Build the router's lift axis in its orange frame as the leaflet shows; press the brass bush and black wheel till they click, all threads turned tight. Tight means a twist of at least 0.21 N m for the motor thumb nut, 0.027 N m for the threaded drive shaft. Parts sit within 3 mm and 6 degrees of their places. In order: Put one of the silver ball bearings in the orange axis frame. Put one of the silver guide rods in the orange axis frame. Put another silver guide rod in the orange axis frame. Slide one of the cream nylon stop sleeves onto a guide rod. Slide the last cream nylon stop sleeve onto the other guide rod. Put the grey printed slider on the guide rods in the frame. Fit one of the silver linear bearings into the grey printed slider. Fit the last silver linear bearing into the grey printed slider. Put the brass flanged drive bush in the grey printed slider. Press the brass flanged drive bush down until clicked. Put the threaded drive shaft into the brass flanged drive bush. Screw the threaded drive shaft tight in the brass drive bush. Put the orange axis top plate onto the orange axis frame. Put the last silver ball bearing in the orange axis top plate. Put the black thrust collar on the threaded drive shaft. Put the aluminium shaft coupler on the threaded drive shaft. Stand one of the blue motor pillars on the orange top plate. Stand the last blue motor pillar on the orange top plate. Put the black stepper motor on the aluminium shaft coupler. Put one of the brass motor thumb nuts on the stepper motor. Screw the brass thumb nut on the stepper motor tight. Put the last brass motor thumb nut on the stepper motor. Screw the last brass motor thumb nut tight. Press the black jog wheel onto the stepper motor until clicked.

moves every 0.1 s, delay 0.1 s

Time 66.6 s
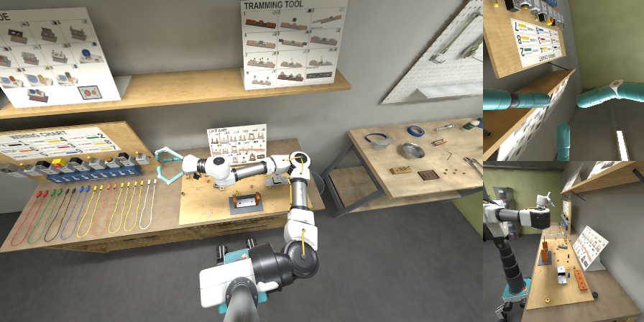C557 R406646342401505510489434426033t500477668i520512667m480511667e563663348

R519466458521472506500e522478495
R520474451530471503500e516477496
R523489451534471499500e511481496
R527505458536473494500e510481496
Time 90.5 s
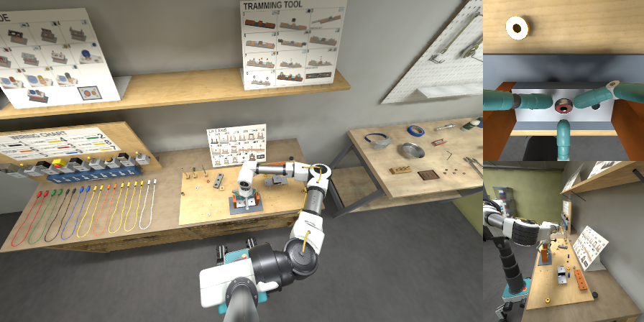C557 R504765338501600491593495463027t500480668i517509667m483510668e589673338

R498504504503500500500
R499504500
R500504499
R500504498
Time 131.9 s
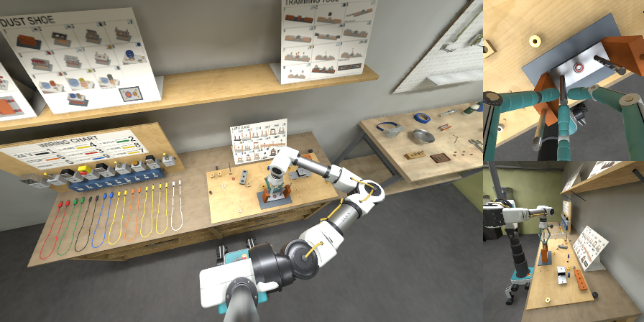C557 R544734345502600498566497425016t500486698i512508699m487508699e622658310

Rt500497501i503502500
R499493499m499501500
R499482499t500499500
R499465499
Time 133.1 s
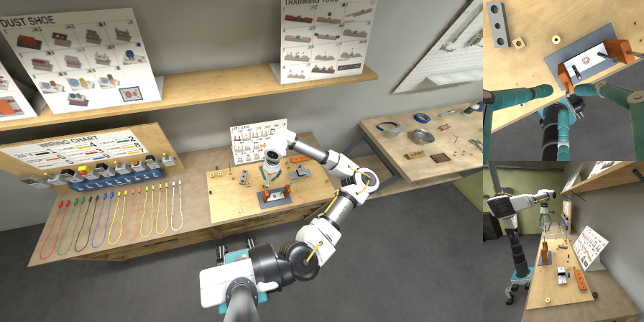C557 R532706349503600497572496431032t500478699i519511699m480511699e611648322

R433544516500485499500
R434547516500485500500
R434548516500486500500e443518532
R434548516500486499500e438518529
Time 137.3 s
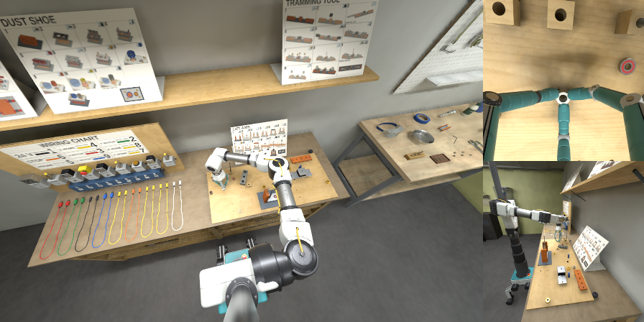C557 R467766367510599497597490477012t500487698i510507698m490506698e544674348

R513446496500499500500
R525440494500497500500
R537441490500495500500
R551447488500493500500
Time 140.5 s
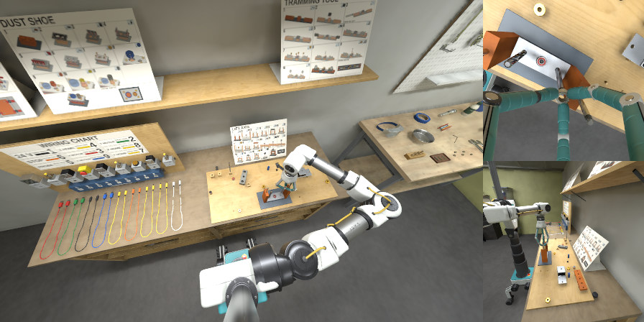C557 R564728348510599503597490520012t500486698i511506698m490505698e630657297

R499506499e502502497
R499506499e503502496
R499505499e502501497
hold
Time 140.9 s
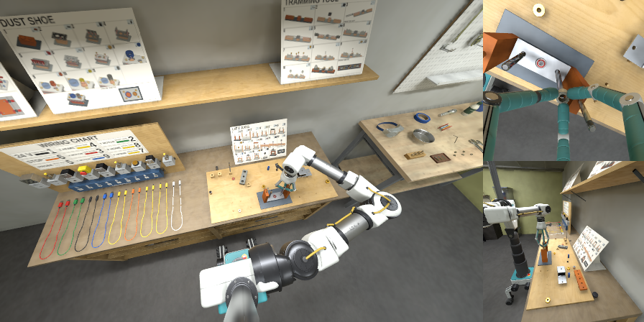C557 R563730349510599503597490520012t500486698i511506698m490505698e630657297

hold
hold
hold
R499509499
R499521498t500512496m511491495
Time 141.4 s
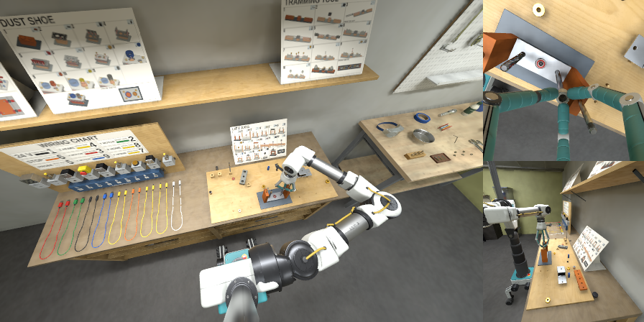C557 R563731349510599504597490520012t500486698i511506698m490505698e630657297

R499535498
R499543498
R499547499
R499545499
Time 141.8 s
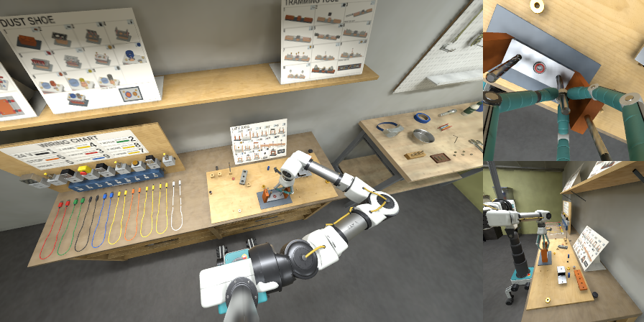C557 R563743349510599503597489520012t500486698i511506698m490505698e629659298

R499538498
R499529498
R499520499
R499515498
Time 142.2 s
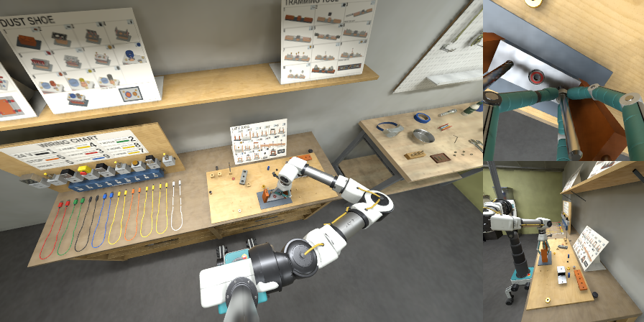C557 R563755349510599503597490520012t500486698i511506698m490505698e628662299

R499509499
hold
hold
hold
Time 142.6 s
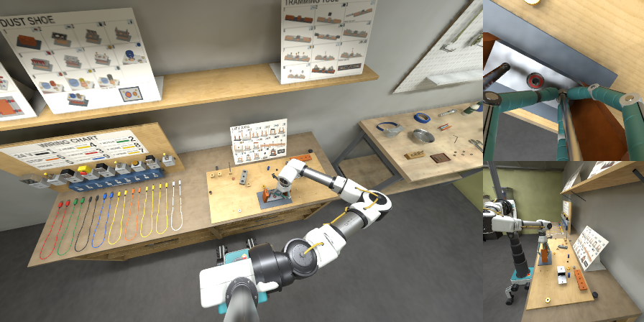C557 R563759349510599504597490520012t500486698i511506698m490505698e628663300

Rt500509497i491493496m508493497
Rt500503499i497498499m503498499
R499498499t500499500i501500500m499500500
Rt500499500i501501500m499501500
Rt500498500i502501500m499501500
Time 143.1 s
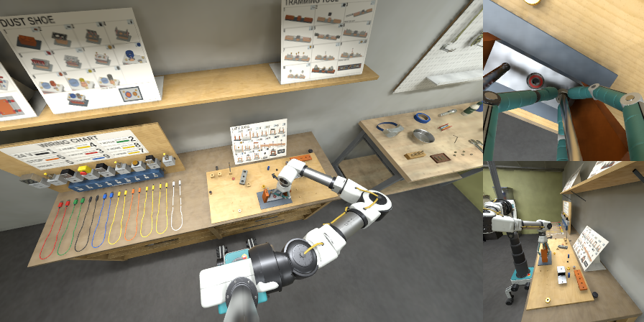C557 R563759349510599504597490520015t500485699i512506698m489506698e628663300

Rt500498500i502501500m498501500
Rt500498500
Ri502501500m497502500
R499497498t500499501i503502501m497502501
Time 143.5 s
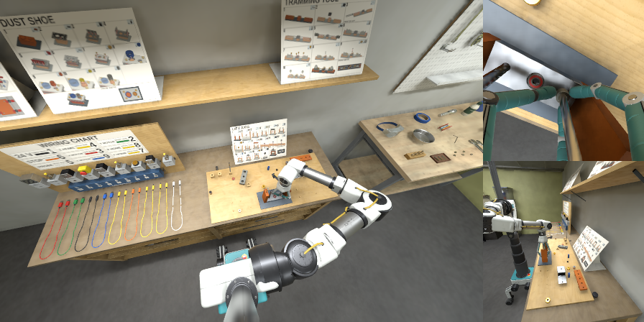C557 R563759349510599504597490520020t500482699i514508698m487507699e628663300

R499487498t500499501m497502501
R499474499t500499501
R499456499t500499500
R499443499m499501500
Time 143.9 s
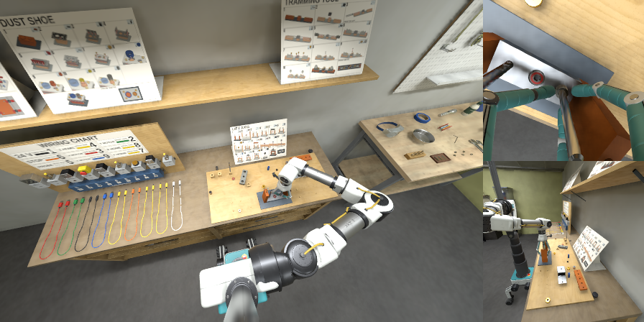C557 R563754349510599504597490520025t500481700i517509699m484509699e629662299

R498434499
R497431498
R492431496
R484433493
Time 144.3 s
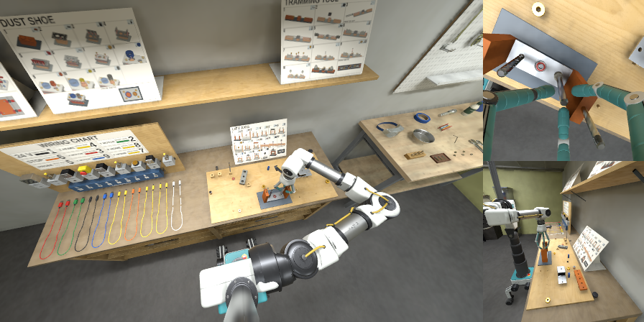C557 R563732349510599504597490520026t500480700i517509699m483510699e630658297

R468441489498499501500e488482519
R453451484497498502500e482480530
R438467479496497503500e475481539
R429482475495497504500
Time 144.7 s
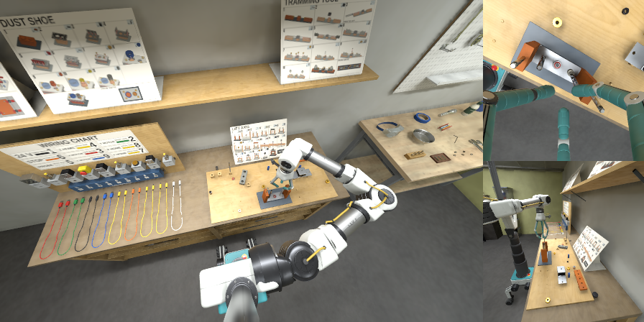C557 R552713345508600503597492522026t500480700i517509699m483510699e626653303

R424494474495497504500
R422501473495497505500
R421506473495497505500e450498548
R422510473494497505500e448500545
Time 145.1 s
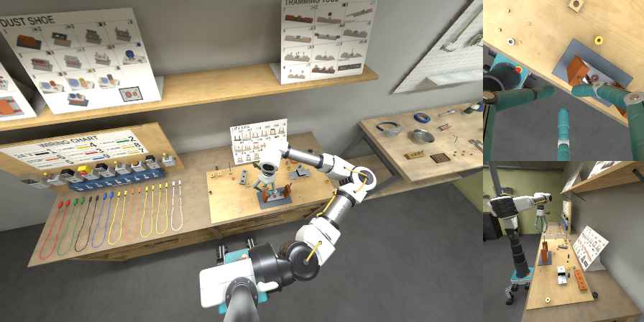C557 R527711336503600497597497526026t500480700i517509699m483510699e612649321

R428520475494498505500e449506539
R436531477495498505500e455513531
R450542482497498504500
R464550486
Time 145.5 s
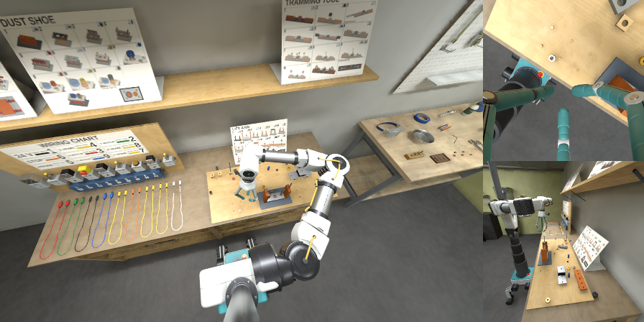C557 R504719328499600491596503528026t500480700i517509699m483510699e594649336

R477555491
R487559493
R494558496
R498555497
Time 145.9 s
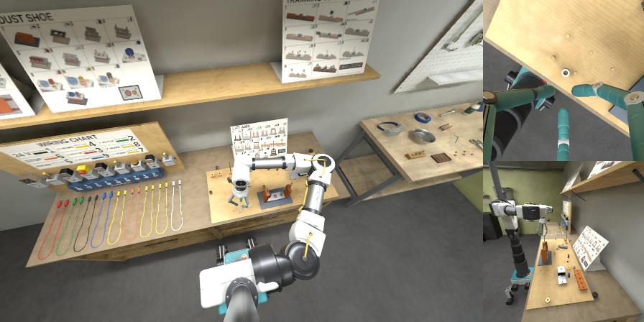C557 R496736325498599490596505529026t500480700i517509699m483510699e586657341

R499544498e503521497
R499532498e503514497
R499517499e502505498
Re504504498
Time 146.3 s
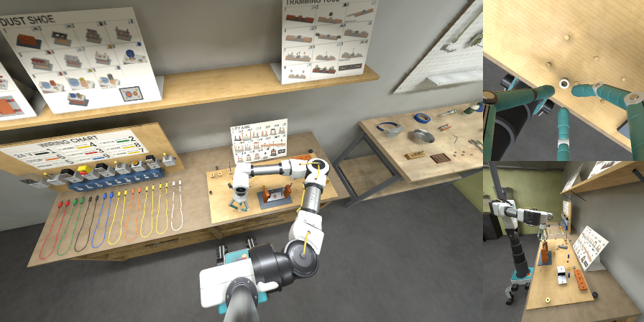C557 R496753325498599490596505529026t500480700i517509699m483510699e584667341

hold
R499499499
hold
hold
R499499499500495500500t500497500i503502500m498501500
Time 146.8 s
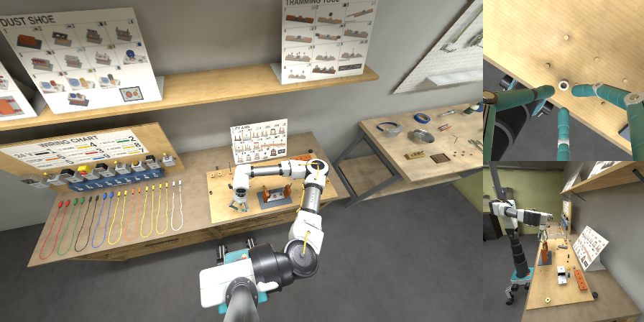C557 R496754325497599490596505529026t500480700i517509699m483510699e584668341

R498499499500490500500
R498499500500485500500m498501500
R498499500500483500500
R498499500500484500500
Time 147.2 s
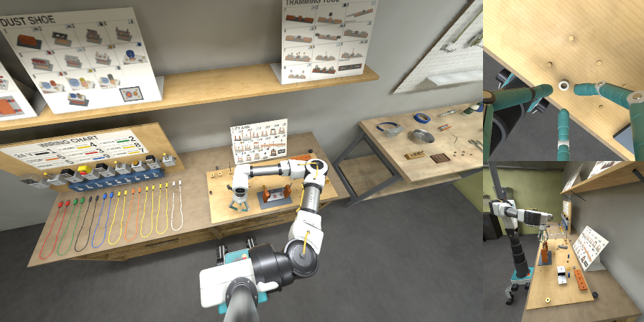C557 R495754325498599490591506540032t500477700i519511699m481511700e584668341

R499499499500487500500
R499499499
hold
hold
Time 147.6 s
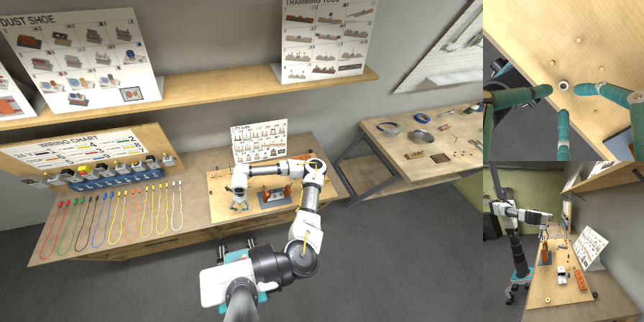C557 R495754325500599490585506552032t500477700i520511699m481511700e582668342

hold
R499508498
R499518497
R499526495
R499529495
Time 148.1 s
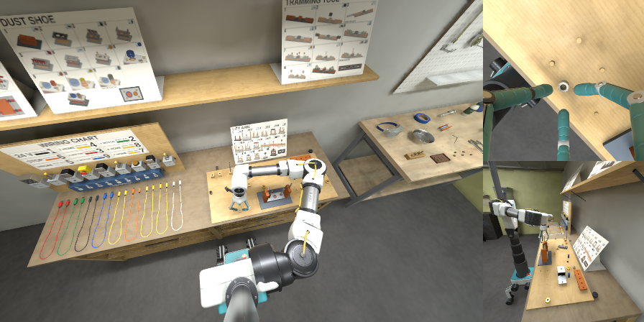C557 R495756325500599490585506552032t500477700i520511699m481511700e582669342

R499526496
R499520497e500507499
R500512497
hold
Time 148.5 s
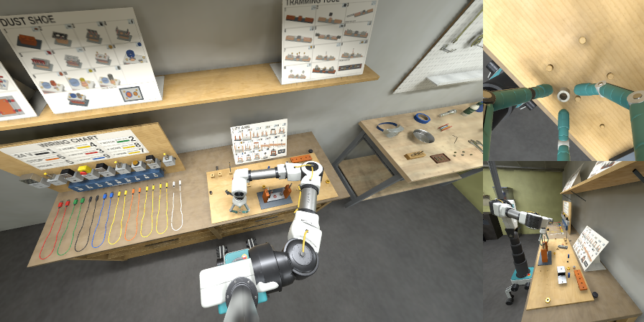C557 R495765324500599489585506552032t500477700i520511699m481511700e581673341

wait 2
R499499499
hold
Rt500505500i496498500m504497500
hold
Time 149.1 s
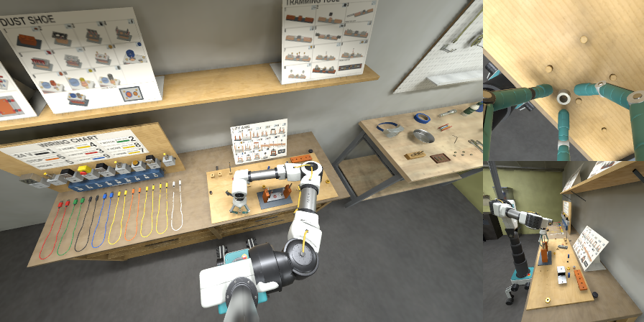C557 R495767324500599490585506552032t500477700i520511699m481511700e581673341

Rt500505500i496498500m504497500
Rt500505500i496498500m504498500
Ri496498500m504498500
Rt500502499i497498499m503499499
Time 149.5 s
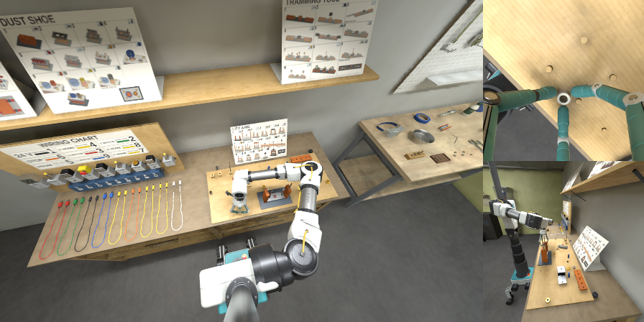C557 R495767324500599490585506552020t500484700i515509699m486508700e581673341

Rt500507498i492495497m509495497
Rt500512496i486492494m515492494
Rt500513495i483491493m517490493
hold
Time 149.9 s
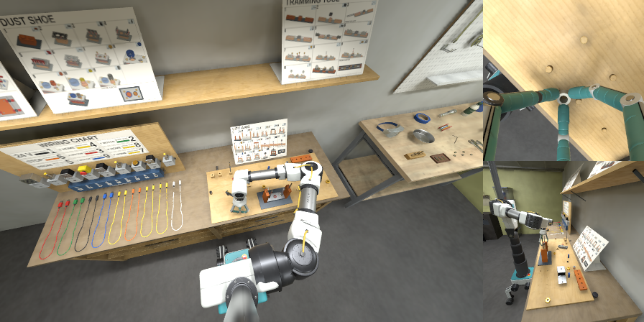C557 R495767324500599490585506552013t500488699i512507699m489507699e581673341

R500493499t500511496
R500481499
R505465499500502500500m517489493
R513450499500505499500
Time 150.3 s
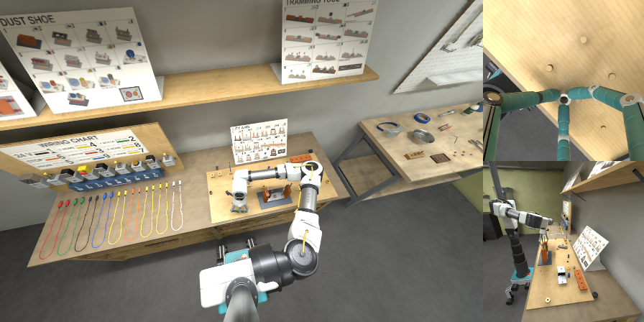C557 R496765324500599490585506552012t500489698i511506698m489507699e581672341

R528444500500514499500
R545443501500527499500
R560448501500538500500
R569452500500543500500
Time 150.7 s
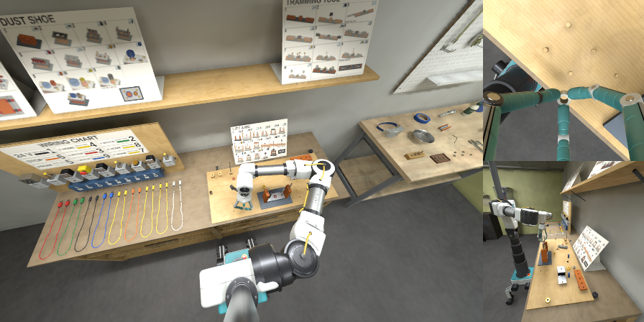C557 R504748324499599490592505540012t500489698i511506698m489507699e593664337

R572455500500543500500e579481428
R572456501499540499500e571484423
R567455506499540499500e558488423
R560455513499543499500i484493494
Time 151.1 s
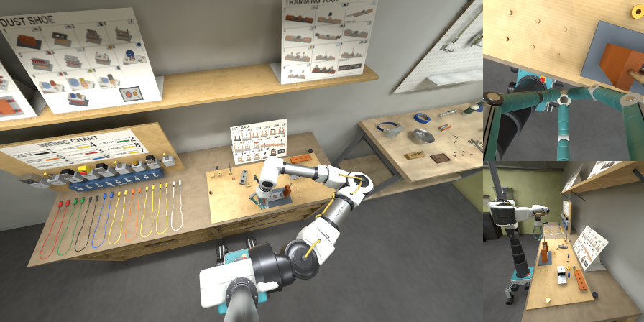C557 R527732326493599492599506491012t500489698i511506698m489507699e618657315

R545458522499546499500
R525466532499547499500
R508484535500540499500
R498509531500526499500
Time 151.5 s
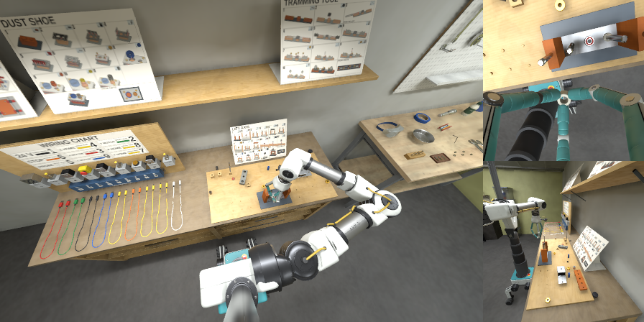C557 R543719333490599495582506443012t500489698i510507698m488506699e629655299

R496525521500513499500t500510497m518491493
R497529510
R498521504
R499511500
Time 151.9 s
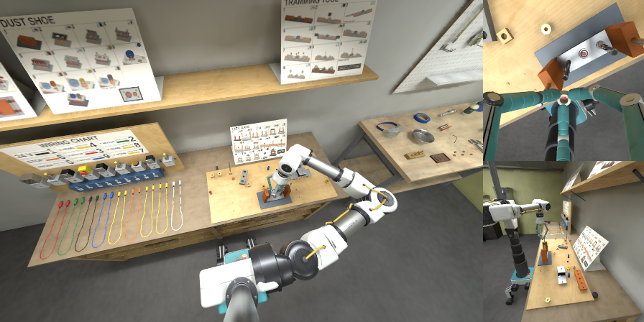C557 R543724341490599497567505426012t500489698i510507698m488507699e627656301

R499504499
Rm519490492
hold
hold
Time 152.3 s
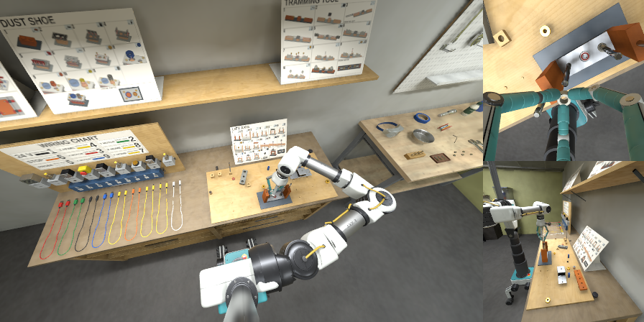C557 R543727342490599498567505426012t500489698i510507698m489507699e628657301

R500501503
R501502507
R501503508
R501502506
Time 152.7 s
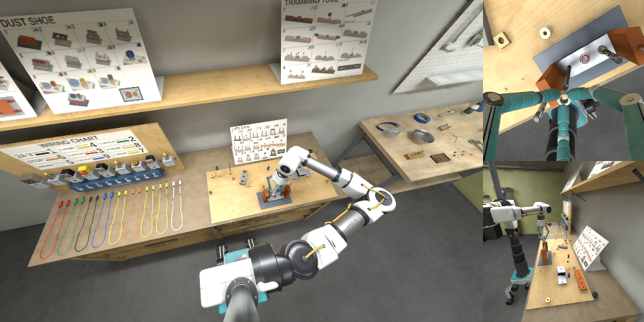C557 R543728344490599498567505426012t500489698i510507698m489507699e627657302

R500503503
R500505501
R499507499
R499507499
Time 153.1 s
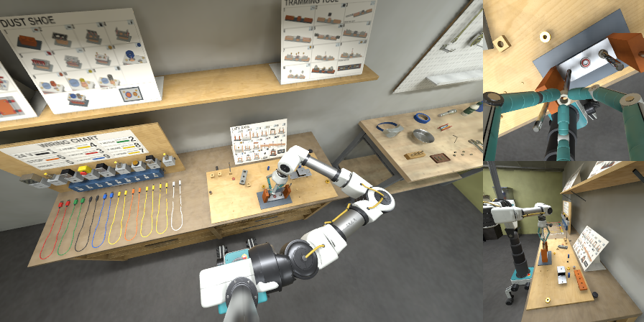C557 R543729345490599497567505426012t500489698i510507698m489507699e627657302

hold
hold
hold
hold
R499510498
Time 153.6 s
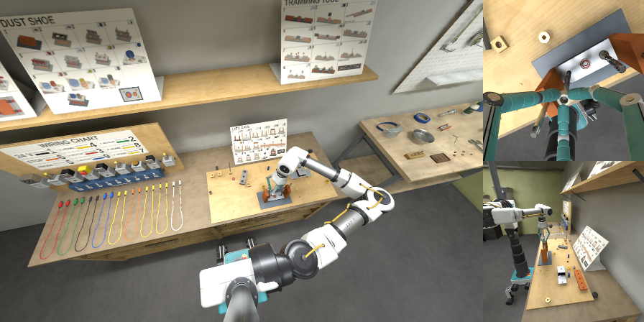C557 R543731345490599498567505426012t500489698i510507698m489507699e627658302

R499522498e502501498
R499536498
R499543499m519491492
R499546499
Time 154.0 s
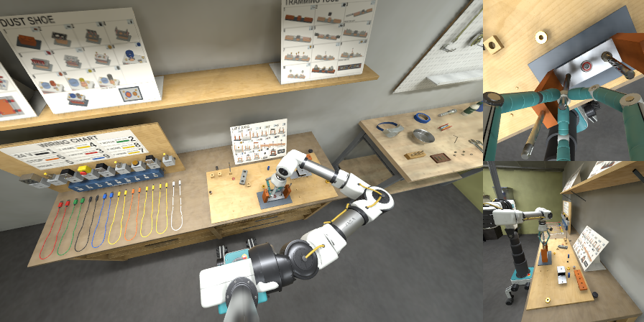C557 R543739345490599497567505426012t500489698i510507698m489507699e627658302

R500545499
R500538498
R499529498
R499521498
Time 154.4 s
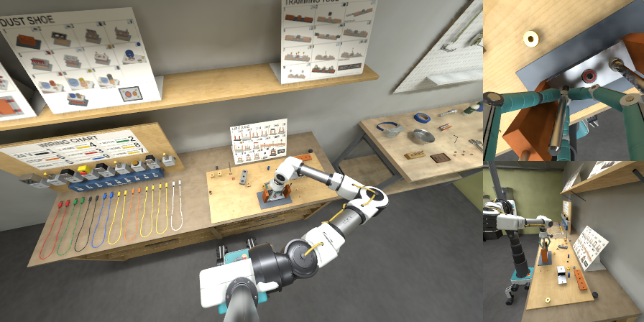C557 R544753345490599497567505426012t500489698i511507698m489507699e626661304

R499515499
R499509499
hold
hold
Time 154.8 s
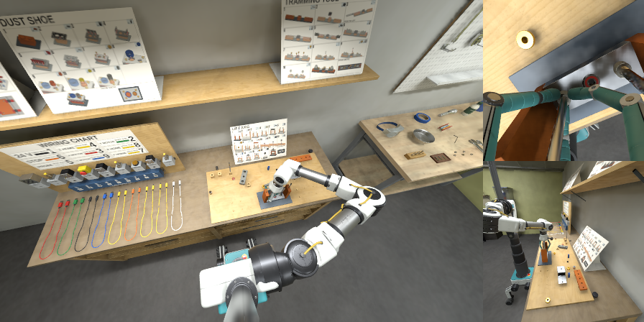C557 R543759345490599498567505426012t500489698i511507698m489507699e625663304

hold
Rt500505499i492496498m510495497
Rt500501500i499500500m500500501
Rt500499500i501501500m499501500
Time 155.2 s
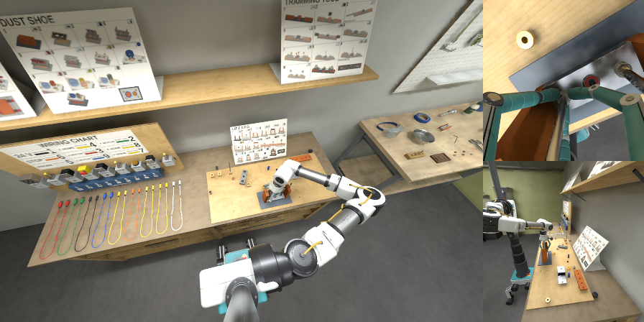C557 R543759345490599498567505426013t500488699i511507699m488507699e625663305

Rt500499500i501501500m499501500
Rt500498499i502501499m499501499
Rt500497500i502501500m498501500
Rt500497500i502501500m498501500
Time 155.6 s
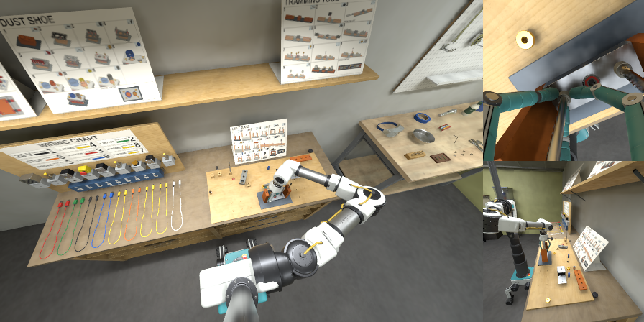C557 R543759345490599498567505426017t500486698i513508698m486508699e625663304

Rt500497501i502501501m498501500
R499492499t500497501i502501501m498501500
R499482499t500497501i502501501
R499467499i502500500m499500500
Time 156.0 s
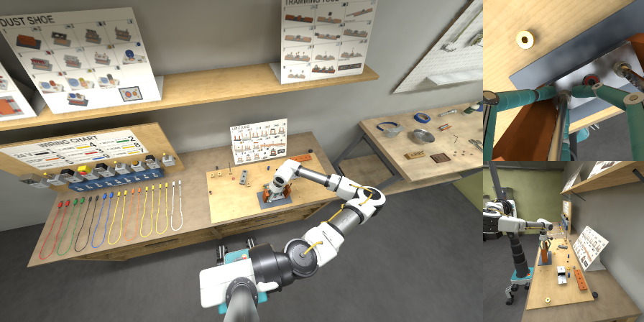C557 R543758345490599498567505426024t500482699i515510699m484510699e625663304

R499452499m499500500
R499443498t500499500i501500500
R499442499
R499450498
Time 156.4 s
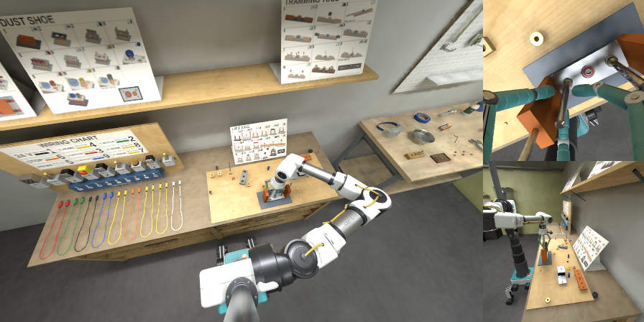C557 R543743345489599498567506426027t500480700i517510699m483510699e627660302

R499462499
R499475499e502492498
hold
hold
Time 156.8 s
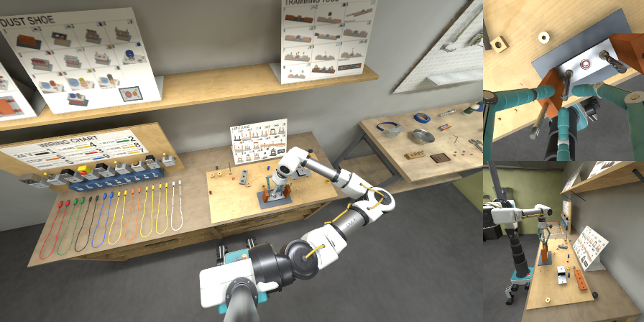C557 R544731345490599498567505426027t500480700i517510699m483510699e627658302

hold
hold
R499486499t500497500i503502500m498501500
R499472499t500492500i507504500m493504500
R496453501t500487500i512507500m488507500
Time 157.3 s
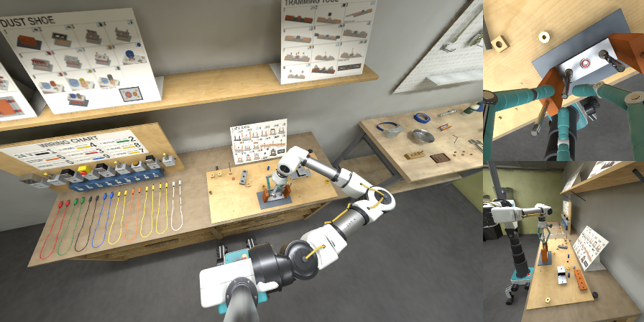C557 R543730345490599497567505426028t500479700i518510699m482510699e627657302

R492444504500498500500t500484500i514508500m486508500
R484451512500489499500t500484500i514508500m486508500
R475467520500478498500t500490500
R467492528501465497500e469492542
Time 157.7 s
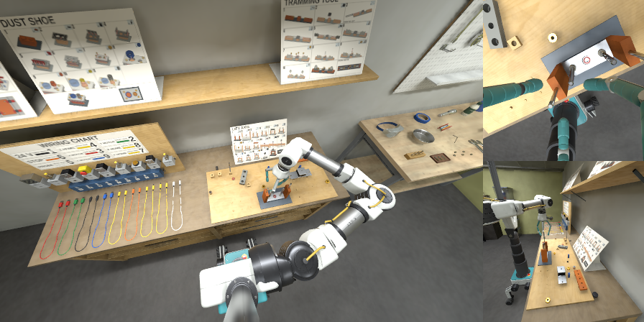C557 R541714347490599498569506428066t500460700i534519700m467519700e625653306

R461513533501457497500e465495544
R457533536502451498500
R454546538503450498500
R452553540503449499500
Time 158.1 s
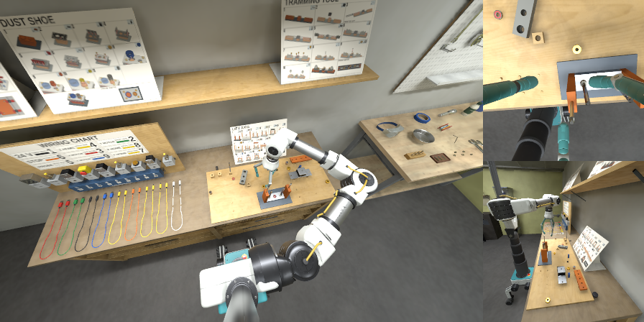C557 R530715357495600495594503466075t500456700i538522699m462522699e612651321

R451555540504449499500
R451556540504449499500
R452555539505450500500
R456550536504454501500
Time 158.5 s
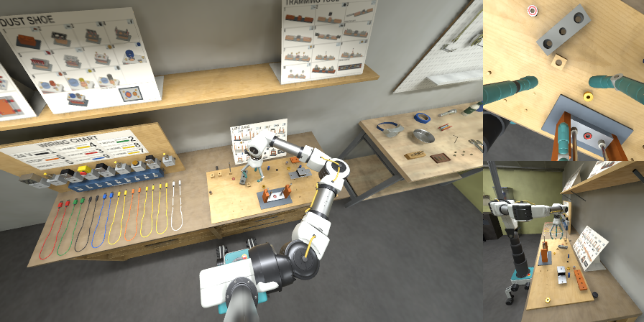C557 R515733371499600495597502524075t500456700i538522699m462522699e595657335

R463544531504460501500
R472533523503470501500e471512512
R481523516503479501500e481509507
R489511508502488501500
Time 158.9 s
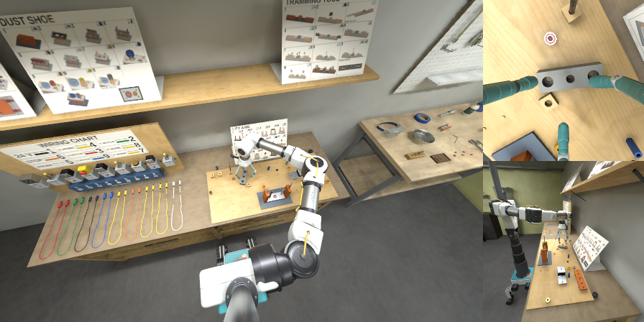C557 R502749382501600498575501567075t500456700i538522699m462522699e580664342

R495505503
hold
R499499499
hold
